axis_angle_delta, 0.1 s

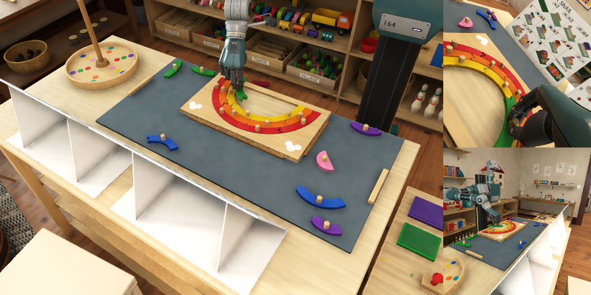R 406 -366 79, -1 1 -100, 93 37 0, 6, tips 15 37 125, 24 57 126, 6 58 125, -10 41 62, -22 39 56. Base. Camera 1189 148 780, -54 -42 -73, -56 83 -6

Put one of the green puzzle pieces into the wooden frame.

position: 0.0 0.1 0.0; rotation: -0.85 -0.47 0.25 0.2; gripper: 0.0; thumb: 0.0 0.4 -0.1; index: -0.1 -0.3 -0.1; middle: 0.0 -0.2 -0.1; ring: 0.0 0.0 0.0; little: 0.0 0.0 0.1
base: 0.0 0.0 0.0
